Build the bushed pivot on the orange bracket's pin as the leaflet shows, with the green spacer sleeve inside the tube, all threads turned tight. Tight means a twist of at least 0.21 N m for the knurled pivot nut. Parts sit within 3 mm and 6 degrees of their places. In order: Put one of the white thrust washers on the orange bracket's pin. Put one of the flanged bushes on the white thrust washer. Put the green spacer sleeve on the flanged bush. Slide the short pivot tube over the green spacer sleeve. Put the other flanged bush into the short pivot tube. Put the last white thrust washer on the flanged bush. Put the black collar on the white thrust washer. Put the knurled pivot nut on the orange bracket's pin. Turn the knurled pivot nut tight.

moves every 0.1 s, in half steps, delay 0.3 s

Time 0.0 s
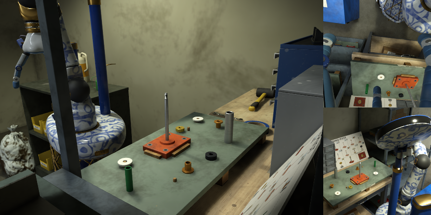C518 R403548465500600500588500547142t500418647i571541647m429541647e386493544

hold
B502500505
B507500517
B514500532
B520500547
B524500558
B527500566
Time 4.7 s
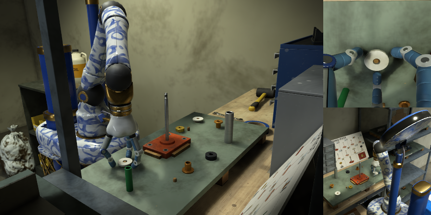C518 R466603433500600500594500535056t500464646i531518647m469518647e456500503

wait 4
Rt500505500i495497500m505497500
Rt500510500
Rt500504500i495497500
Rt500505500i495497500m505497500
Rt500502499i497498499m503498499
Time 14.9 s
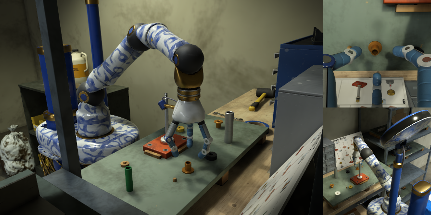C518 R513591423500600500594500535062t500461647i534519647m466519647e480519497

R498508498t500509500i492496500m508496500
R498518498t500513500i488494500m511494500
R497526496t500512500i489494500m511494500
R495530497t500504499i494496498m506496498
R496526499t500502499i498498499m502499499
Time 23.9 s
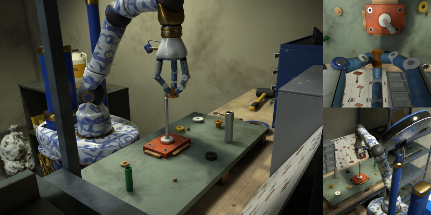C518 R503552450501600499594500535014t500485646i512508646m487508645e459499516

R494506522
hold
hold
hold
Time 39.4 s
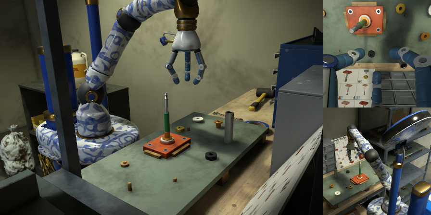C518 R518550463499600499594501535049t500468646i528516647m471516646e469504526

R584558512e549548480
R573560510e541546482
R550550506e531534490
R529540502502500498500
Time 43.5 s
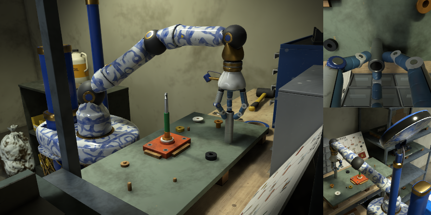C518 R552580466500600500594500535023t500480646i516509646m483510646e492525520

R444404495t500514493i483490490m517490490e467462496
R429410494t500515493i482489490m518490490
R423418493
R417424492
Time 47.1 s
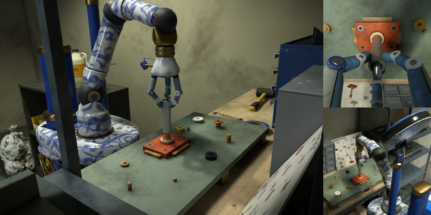C518 R499569461500600500594500535022t500480646i515509646m483510646e455497529

hold
R500500500
hold
Rt500511495i487491493m513492493
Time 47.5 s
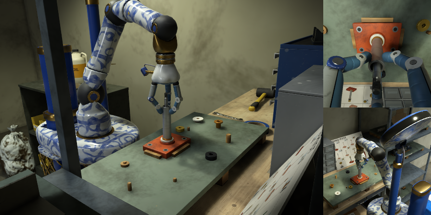C518 R499574461500600500594500535022t500480646i515509646m483510646e456497529

Rt500504499i495497498m505497498
Rt500499500i501500500m499500500
Rt500499500i501501500m499501500
Rt500498500i501501500m499501500
Rt500498500i502501500m498501500
Rt500494500i506504500m495503500
Rt500489500i511506500m490506500
Rt500489500i511506500m490506500
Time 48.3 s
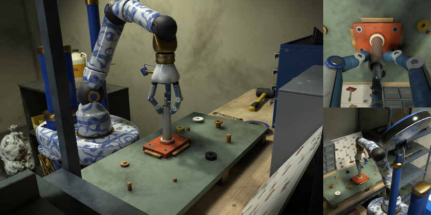C518 R499574461500600500594500535027t500478646i517510646m481511646e456497529

hold
hold
Ri502501500
hold
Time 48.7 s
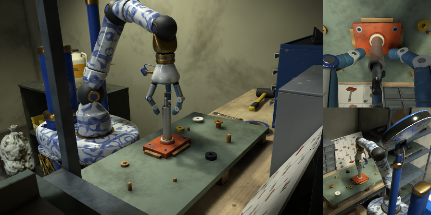C518 R499574461500600500594500535048t500467646i527516646m472516646e456497529

hold
R500496500
R500480500
R500458500e492496502
R500434500e490496500
R503420504e489496498
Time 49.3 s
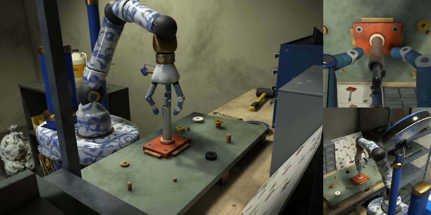C518 R499573461500600500594500535053t500465646i530518646m470518646e456497529

R515426515e496498501
R534444528e509504506
R558472545e525512513
R575496560e535518522
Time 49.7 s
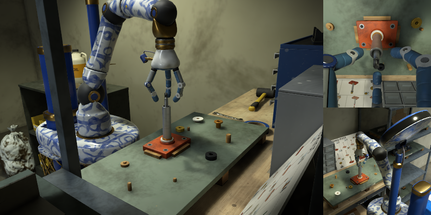C518 R499561461500600499594500535053t500465646i530518646m470518646e453496529

R583516567e540520527
R580530565e542522526
R578542564e542526526
R577548560e542530526
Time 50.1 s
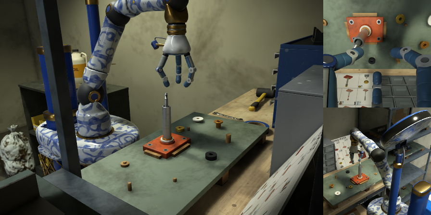C518 R510553470500600499594501535053t500465646i530518646m470518646e458498532

R575554558502500498500e542532524
R573560557e542534524
R568566554e541536522
R563572549e539536521
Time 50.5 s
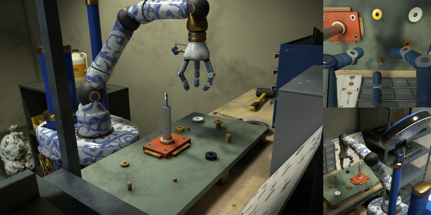C518 R528561484499600499594501535053t500465646i530518646m470518646e467504538

R553580542e536536519
R542580534e530534518
R525568522e521526514
R512548510e512514508
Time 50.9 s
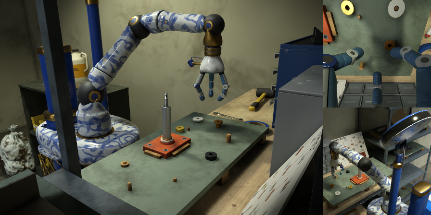C518 R543575496499600499594501535053t500465646i530517646m470518646e477512543

R505526503e505506503
Re502502502
hold
hold
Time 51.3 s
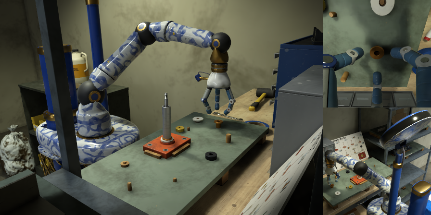C518 R549590501499600499594501535053t500465646i530517646m470518646e482518546

R500506498t500502500i498499500m502499500
R501514496
R503524495t500507498i491495497m509495497
R505528495t500501500i500499500m500499500
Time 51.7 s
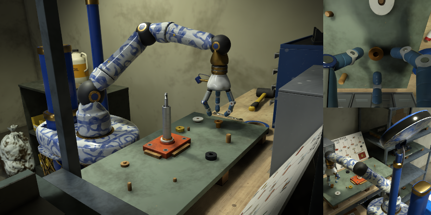C518 R549591501500600500594500535053t500465646i530517646m470518646e482519546

R503526495t500506499i493496498m507496498
R501520496t500499501i502501502m498501502
R500518498t500503500i496498500m504498500
R500514500t500498501i503502502m497502502
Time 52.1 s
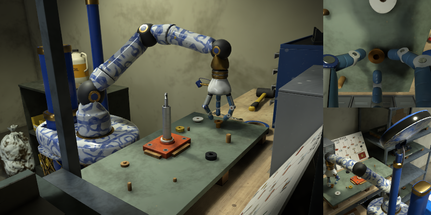C518 R550595500500600500594500535042t500470645i525514645m475515645e484520546

R500508500i502501501m498501501
hold
hold
hold
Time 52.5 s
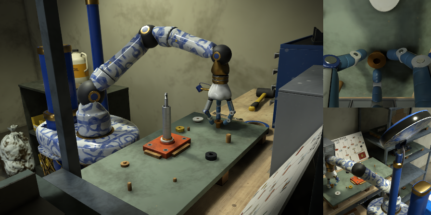C518 R550600500500600500594500535040t500471646i524514646m476514646e485521546

Rt500505500i495497500m505497500
hold
Rt500505500i495497500
Rt500505500i495497500m505497500
Rt500502500i496498499m503498499
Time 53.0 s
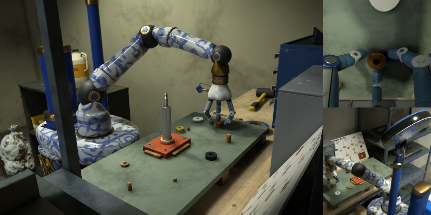C518 R550600500500600499594500535040t500472647i525514647m476514647e485521546

Rt500507497i491495496m509495496
Rt500511495i486492493m514492493
Rt500512495i486492493m514492493
R500490500i485491493m514491493
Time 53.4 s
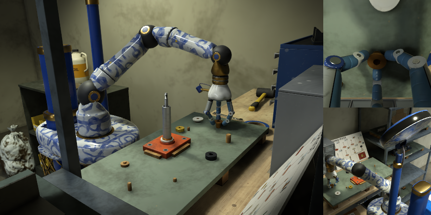C518 R550600500500600499594500535031t500476647i520512647m480512647e485521546

R500470500t500512495i485491492
R493446495m514490492e487484496
R481426486e480474492
R467416476e471466487
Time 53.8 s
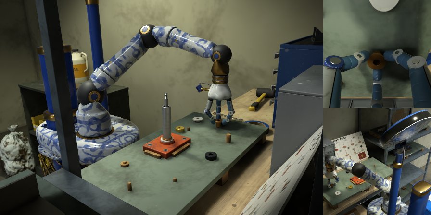C518 R550598500500600499594500535028t500477646i519511646m481512646e485521546

R454414466e464462483
R445420458e461460479
R440426455e461462479
R435430452e459464478
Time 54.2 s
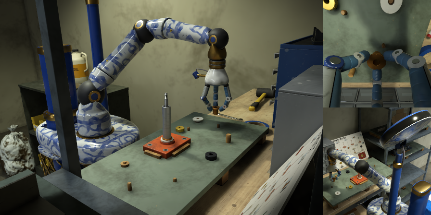C518 R545582496501600500594500535028t500477646i519510646m481511646e480516544

R431434449e459466478
R430438447e460468475
R428442445e460470473
R425448444e460474473
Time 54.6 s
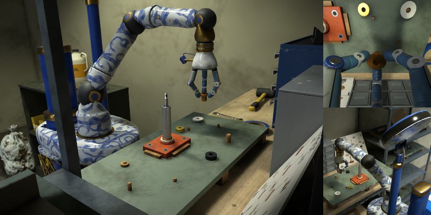C518 R532567486501600500594499535028t500477646i519510646m481511646e471507540

R423454442e462476473
R421462440e462480473
R423472444e467484476
R435484452
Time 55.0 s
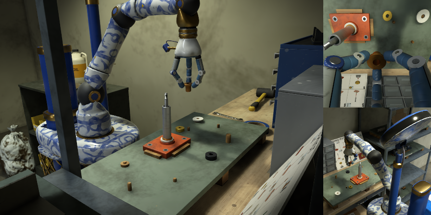C518 R516555474501600500594499535028t500477646i519510646m481511646e461500534

R452494463
R471500477
hold
R498500498
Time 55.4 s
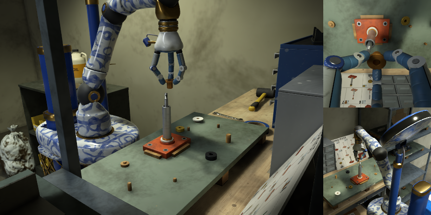C518 R501550463501600500594499535028t500477646i519510646m481511646e454496529

hold
hold
R502508500
R504518499i485493493m513491494
R504524499
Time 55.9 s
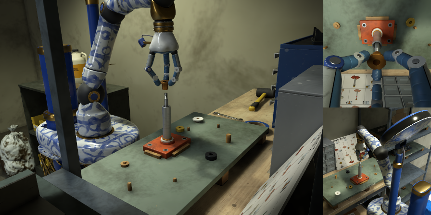C518 R498550461500600500594500535028t500477646i519510646m481511646e452496528

R502526500
R500536500
R500546500e507502507
R500540500i486491493m515490493e510504508
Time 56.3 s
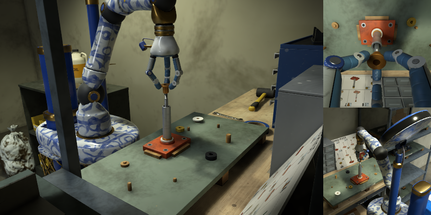C518 R499554461500600500594500535028t500477646i519511646m481511646e453496528

R500530500
R500526500
R500526500
R500524500
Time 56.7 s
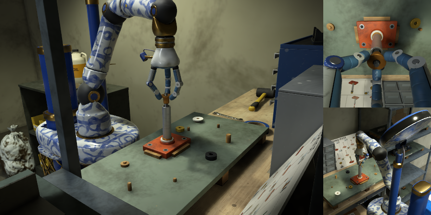C518 R499562461500600500594500535028t500477646i518511646m481511646e454496529

R500518500
R500510500i486493494m514491493
hold
hold
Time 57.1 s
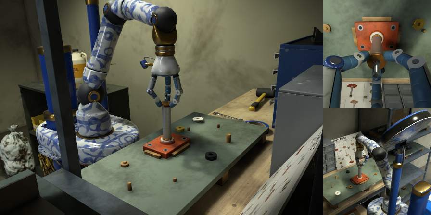C518 R499568461500600500594500535028t500477646i519510646m481510646e455497529

Rt500509496i490494495m510493495
Rt500503499i496498499m504498499
Rt500499500i501500500m499500500
Rt500499500i501501500m499501500
Rt500498500i501501500m498500500
Rt500498500i502501500m498501500
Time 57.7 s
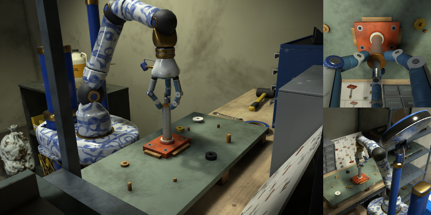C518 R499569461500600500594500535029t500477646i519511646m481511646e455497529

Rt500494500i506503500m494503500
Rt500489500i510506500m490506500
Rt500489500i511507500m489507500
Rt500492500
hold
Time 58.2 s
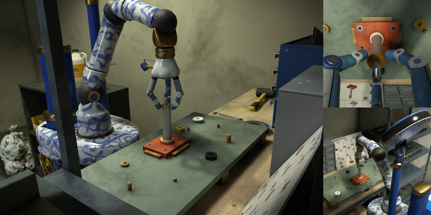C518 R499569461500600500594500535036t500473646i522512647m477512647e455497529

hold
Ri501501500
hold
R500496500
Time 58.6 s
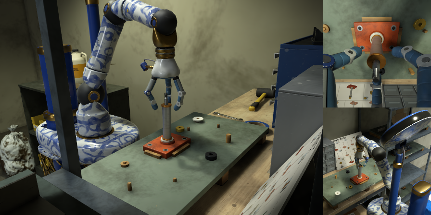C518 R499569461500600500594500535061t500461646i533519647m467519647e455497529

R500480500
R500464500
R503446505e490496502
R507436517e491496506
R517446535e490498512
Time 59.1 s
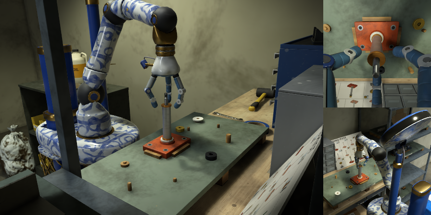C518 R499567461500600500594500535062t500461646i534520647m466519647e455497529

R528468549
R540494567
R546516578e499502535
R548534584e504508542
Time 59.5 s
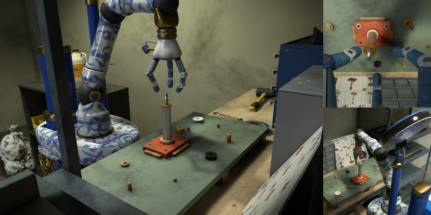C518 R502555466500600500594500535062t500461646i534520647m466519647e452496530

R547546582e508510541
R544552579e512512538
R544554577e514514540
R541558573e518518537
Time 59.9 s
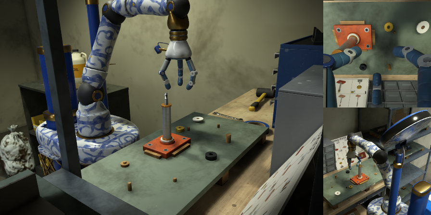C518 R512560483500600499594500535062t500461646i534520647m466519647e452497538

R541564571e520522537
R540566569e524524538
R540568567e526526536
R535568560e525526534
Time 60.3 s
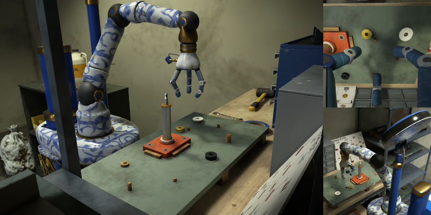C518 R521572499499600500594501535062t500461646i534520647m466519647e455500546

R531566553e524526530
R522554538e518520521
R512538520e513514512
R504520507
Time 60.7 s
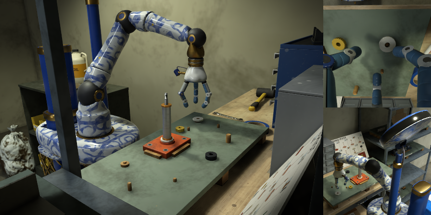C518 R529587513499600499594501535062t500461646i534520647m466519647e461506555

hold
hold
hold
R502506500t500502500i498498500m502499500
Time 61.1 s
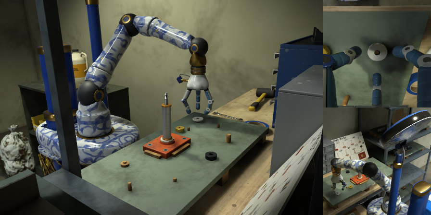C518 R532594518500600500594500535062t500461646i534520647m466519647e464510558

R502516500i496498499m504498499
R502524500t500507499i491495498m509495498
R502526500t500501500i498499500m502499500
R502524498t500506499i494496499m506496499
R502522498t500498501i504502501m497502501
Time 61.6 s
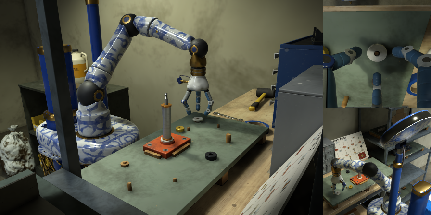C518 R532596518500600500594500535059t500462646i532518647m468518647e465510558

R500518500i503502501
R500514500
R500508500t500499500
hold
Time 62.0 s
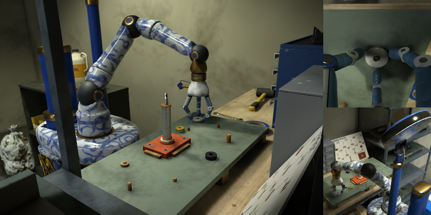C518 R532601517500600500594500535047t500467646i527515646m473515646e467512558

hold
hold
Rt500505500i496497500m504498500
hold
Rt500505500i495497500m504498500
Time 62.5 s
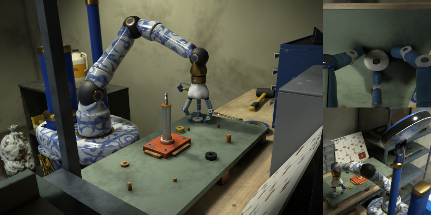C518 R532603517500600500594500535055t500464647i531518647m469518646e468512558

Rt500505500i495497500m504498500
Rt500505500i496498500m504498500
Rt500502499i497499499m502498499
Rt500506497i492495496m507495497
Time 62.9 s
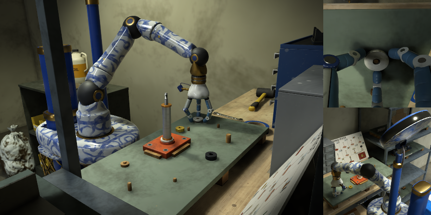C518 R532603517500600500594500535045t500469647i526515647m473516646e468512558

Rt500511495i486492493m513492494
R500490498t500513495i486491493m514492494
R497472496e492494500
R491450485e482484493
